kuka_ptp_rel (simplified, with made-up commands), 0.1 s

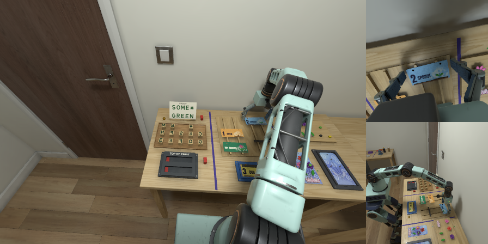R joints 23 68 4 49 -4 64 -25, 656 -243 22, -1 1 -100, 9 -100 -1, 132. Torso joints 347. Base. Camera -1 141 682, 67 5 -74, 7 -100 0

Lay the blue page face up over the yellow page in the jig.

PTP_REL {A1 0.09, A2 -0.22, A3 0.06, A4 0.47, A5 0.05, A6 -0.45, A7 -0.06}
GRIP(113.8)
